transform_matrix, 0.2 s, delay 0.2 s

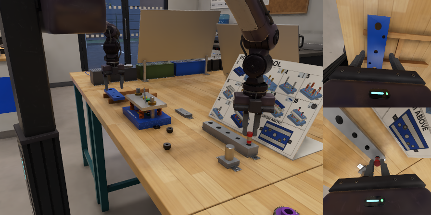R 416 -471 77, 0 0 -100, 67 -74 0, 19. L 333 313 70, 0 0 -100, 99 -17 0, 72. Base. Camera -219 -888 403, 55 77 -33, 81 -58 -1
right matrix: 0.738 0.674 0.004 0.416 0.674 -0.738 -0.001 -0.471 0.002 0.004 -1.000 0.077; gripper: 0.019
left matrix: 0.169 0.986 -0.001 0.333 0.986 -0.169 -0.001 0.313 -0.001 -0.001 -1.000 0.070; gripper: 0.072
base: 0.000 0.000 0.000

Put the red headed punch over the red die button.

right matrix: 0.733 0.680 0.001 0.409 0.680 -0.733 -0.007 -0.434 -0.004 0.006 -1.000 0.120; gripper: 0.007
left matrix: 0.169 0.986 -0.001 0.333 0.986 -0.169 -0.003 0.313 -0.003 0.000 -1.000 0.070
